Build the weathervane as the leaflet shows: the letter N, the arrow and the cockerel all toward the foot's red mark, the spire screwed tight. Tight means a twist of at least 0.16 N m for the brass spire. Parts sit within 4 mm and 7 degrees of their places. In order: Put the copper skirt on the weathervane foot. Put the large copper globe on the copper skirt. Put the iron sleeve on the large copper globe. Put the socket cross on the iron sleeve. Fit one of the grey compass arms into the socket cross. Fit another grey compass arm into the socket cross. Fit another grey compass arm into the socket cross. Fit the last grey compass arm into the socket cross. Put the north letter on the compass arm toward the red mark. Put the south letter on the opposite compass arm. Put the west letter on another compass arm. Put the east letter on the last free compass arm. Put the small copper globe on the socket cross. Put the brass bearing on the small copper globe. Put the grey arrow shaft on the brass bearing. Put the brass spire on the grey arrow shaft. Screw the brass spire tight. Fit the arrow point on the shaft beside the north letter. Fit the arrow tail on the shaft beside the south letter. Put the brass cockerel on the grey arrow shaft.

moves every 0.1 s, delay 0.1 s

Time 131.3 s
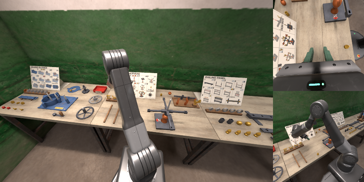C538 R491640415551586496492500400034e479531347 E507538

R455519533503502522500
R457519532502502522500
R460517531502501520500
R465514527503501518500
R471511521503502515500
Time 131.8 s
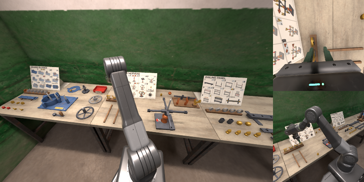C538 R466651432516599498490500401034e475541357 E507538

R479508516502501512500
R486506511501501508500
R493503506501501505500
R497500502501500503500
R500499500
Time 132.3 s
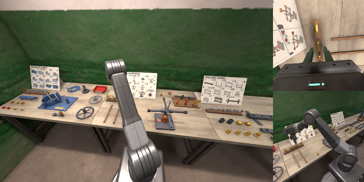C538 R457654439500600500488500401034e474547362 E507538

hold
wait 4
R502499499
hold
hold
hold
